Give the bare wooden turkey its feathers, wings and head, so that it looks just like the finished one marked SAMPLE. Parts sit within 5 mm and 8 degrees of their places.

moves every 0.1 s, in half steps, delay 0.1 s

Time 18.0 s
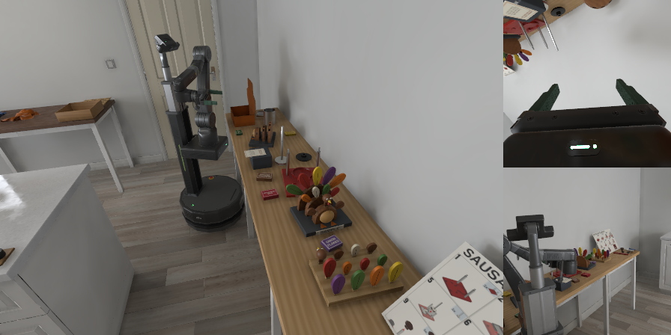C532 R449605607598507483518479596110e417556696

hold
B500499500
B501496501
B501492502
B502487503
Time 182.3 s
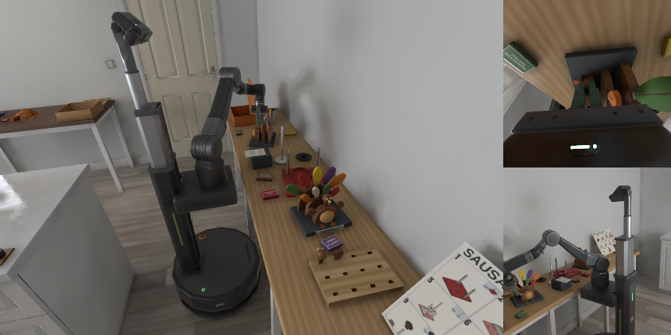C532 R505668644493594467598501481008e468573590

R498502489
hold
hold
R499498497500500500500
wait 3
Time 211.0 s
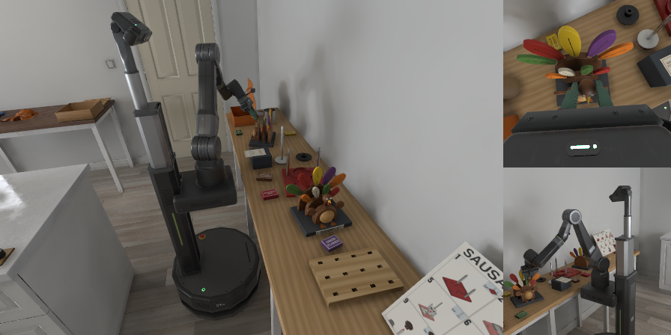C532 R502647625554583489481499402032e448543562

R505510517503498499500
hold
hold
hold
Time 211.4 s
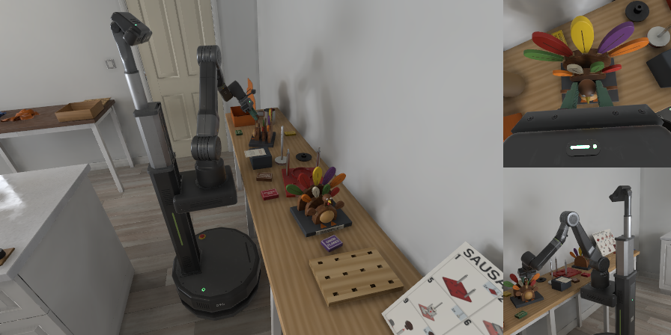C532 R503648628555583490482500402032e448544564

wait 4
R503500497498500499500
R503506497
R501510496498500499500
R501510498
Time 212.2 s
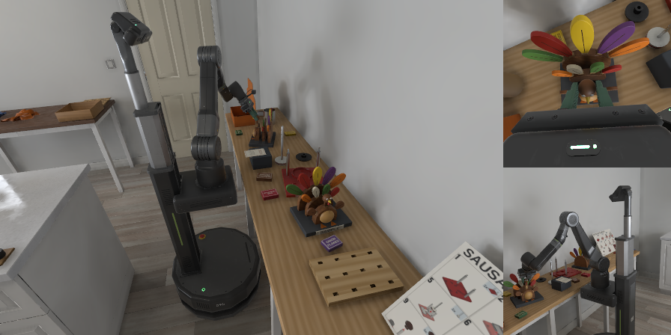C532 R504650627555583489482499402032e449545566

R501508498
R501508498
R499510497
R499510497
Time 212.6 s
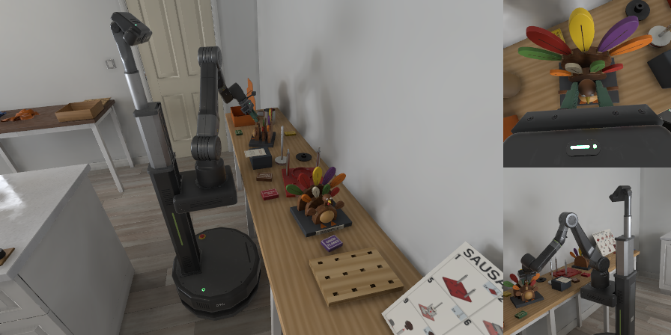C532 R504652627555583489481499402032e449545566

R501510498
R501510498
R501512498
R501510498
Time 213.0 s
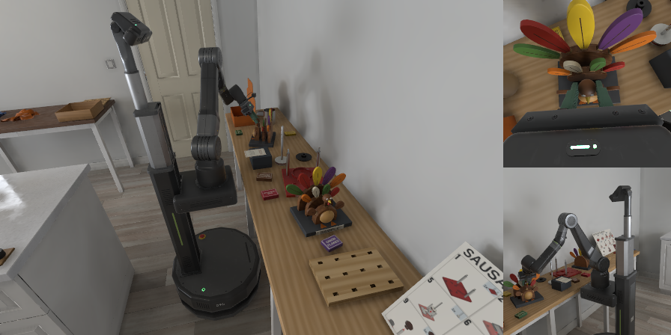C532 R504654627555583489482499402032e449546568

R499510497
R499508497
hold
hold
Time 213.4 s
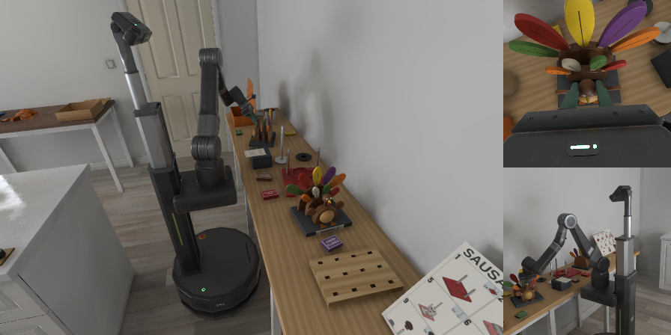C532 R503656627556582489482499402032e449547569

R501500498500500500500
hold
hold
hold
R501498498
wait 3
R499500497500500500518
hold
hold
R501498498
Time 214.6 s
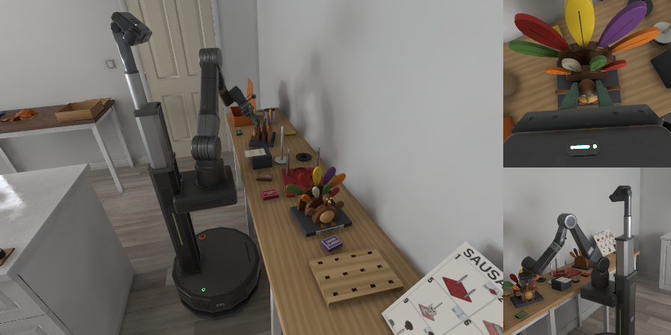C532 R503656627556582489482499402046e449547569

hold
R491486501
R478472503
R462458506498498493500
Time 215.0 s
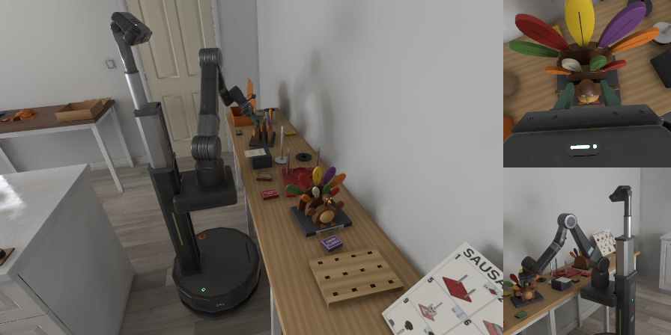C532 R502654628556582488482499402050e448546568

R449452507496500482500
R437460510497500473500
R437470510495500471500
R449480507496500475500
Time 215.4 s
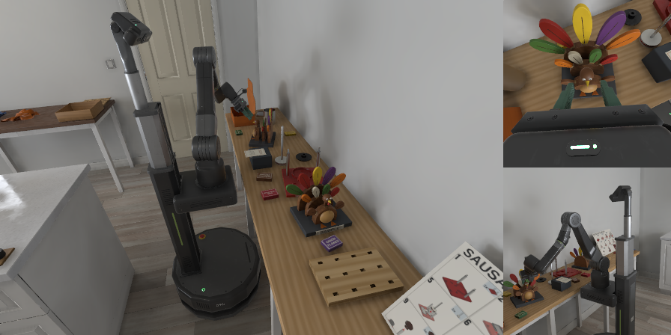C532 R490645630567573487482499402050e438546568

R462488506498500482500
R478494503499500491500
hold
hold
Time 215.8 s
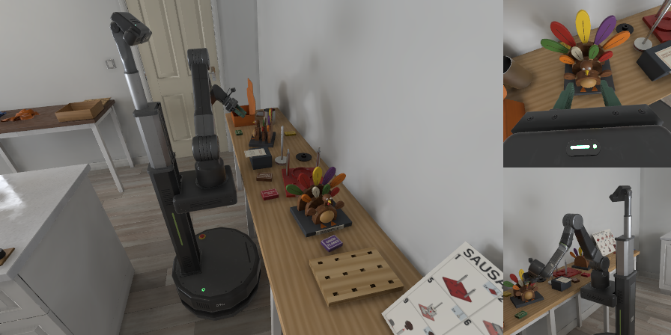C532 R483643631575565486482499402050e434547569

R503498497500500500500
R501498498
hold
R501500498
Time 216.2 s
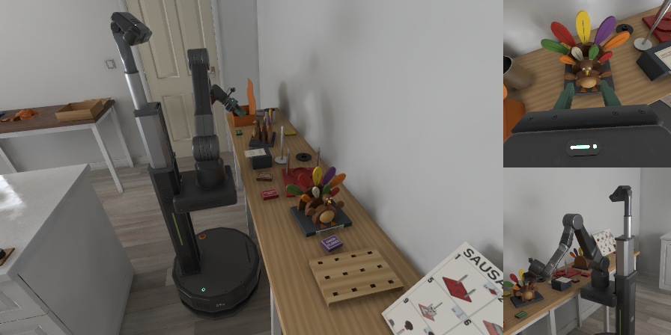C532 R483643631575565486482499402050e434547569

hold
hold
hold
hold
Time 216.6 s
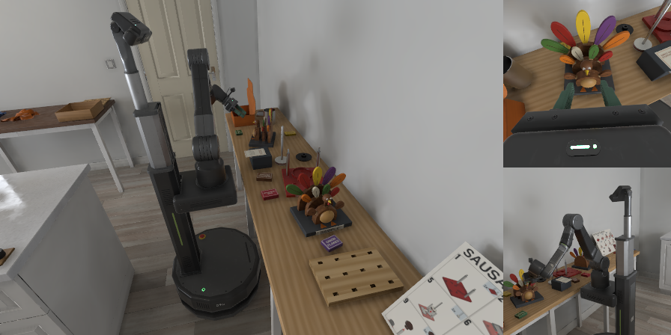C532 R483643631575565486482499402050e434547569

hold
hold
hold
hold
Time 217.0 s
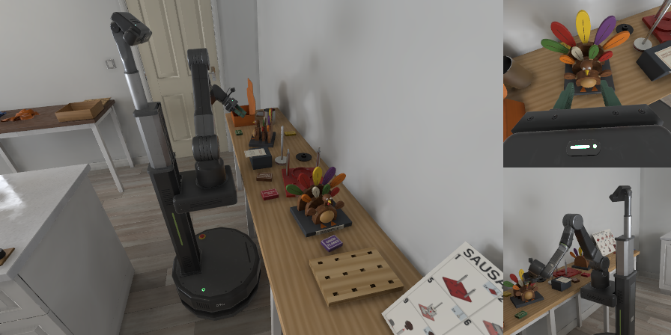C532 R483643631575565486482499402050e434547569

done
